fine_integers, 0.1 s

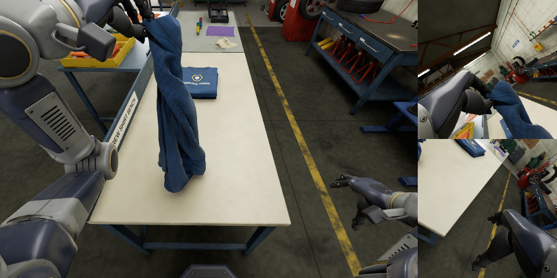R 306 -386 195, 0 0 -100, 100 0 0, 96, tips 15 -12 123, 21 106 124, 4 106 125, -13 107 122, -28 104 102. L 499 117 587, 71 -30 -64, -60 24 -77, 1, tips 17 -37 125, 22 -53 126, 8 -52 126, -13 -48 122, -27 -49 110. Base. Head 0 49. Camera 111 0 699, 66 0 -75, 0 -100 0
30639,-38644,19512,-22199,-22197,22,9600,1495,-1202,12307,2111,10563,12424,395,10632,12533,-1254,10667,12163,-2815,10435,10223,49948,11707,58657,-13911,20641,-9705,92,1730,-3678,12463,2180,-5348,12619,768,-5191,12646,-1252,-4801,12223,-2711,-4910,10955,0,0,0,-10,8501

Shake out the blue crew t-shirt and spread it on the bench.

30634,-38660,19511,-22193,-22193,31,9600,1492,-1200,12307,2112,10562,12425,393,10631,12533,-1256,10665,12164,-2816,10434,10224,50223,11663,63273,-13091,20740,-10506,0,1980,-7554,10372,1879,-3078,11494,520,-3866,11917,-1238,-4811,12191,-2710,-4949,10952,-9,14,0,-15,8501
